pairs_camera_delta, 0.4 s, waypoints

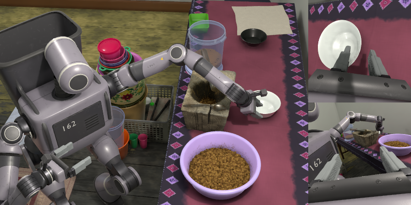R -269 183 1622, 71 -46 54, 71 43 -56, 94. L 454 35 1976, 61 35 71, -10 92 -37, 44. Camera 1492, -5 -73 -68

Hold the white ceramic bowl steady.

R: position x=+0 y=+0 z=+0 | L: position x=+25 y=+15 z=+28 rotation rx=+0.0 ry=+0.1 rz=+0.0
